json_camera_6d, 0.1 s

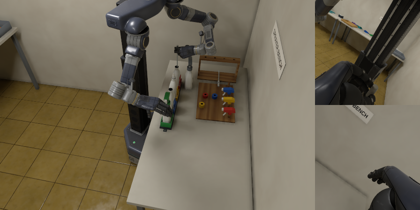R 12 42 1258, 44 68 59, 88 -20 -42, 96, tips 15 -12 123, 21 106 124, 4 106 125, -13 107 122, -28 104 102. L 138 -382 1765, -47 -26 85, 86 -35 37, 9, tips 15 -33 124, 24 -59 125, 6 -56 125, -10 -42 57, -21 -41 52. Base. Camera 1331, -3 -71 -71
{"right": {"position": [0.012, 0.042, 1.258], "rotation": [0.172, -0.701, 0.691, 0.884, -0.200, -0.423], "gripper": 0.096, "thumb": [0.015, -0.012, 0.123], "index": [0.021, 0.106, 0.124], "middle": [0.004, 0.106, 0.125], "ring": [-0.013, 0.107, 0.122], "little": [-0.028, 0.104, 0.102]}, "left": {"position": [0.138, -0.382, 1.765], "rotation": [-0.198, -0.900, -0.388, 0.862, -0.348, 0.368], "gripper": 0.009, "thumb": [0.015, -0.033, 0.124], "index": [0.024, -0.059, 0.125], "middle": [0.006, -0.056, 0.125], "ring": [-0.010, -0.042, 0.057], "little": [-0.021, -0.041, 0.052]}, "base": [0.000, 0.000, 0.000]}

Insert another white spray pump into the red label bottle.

{"right": {"position": [0.012, 0.042, 1.258], "rotation": [0.173, -0.702, 0.691, 0.883, -0.200, -0.424], "gripper": 0.096, "thumb": [0.015, -0.012, 0.123], "index": [0.021, 0.106, 0.124], "middle": [0.004, 0.106, 0.125], "ring": [-0.013, 0.107, 0.122], "little": [-0.028, 0.104, 0.102]}, "left": {"position": [0.139, -0.360, 1.787], "rotation": [-0.197, -0.901, -0.388, 0.862, -0.347, 0.369], "gripper": 0.000, "thumb": [0.015, -0.043, 0.121], "index": [0.024, -0.056, 0.124], "middle": [0.006, -0.050, 0.122], "ring": [-0.010, -0.043, 0.056], "little": [-0.021, -0.041, 0.052]}, "base": [0.000, 0.000, 0.000]}
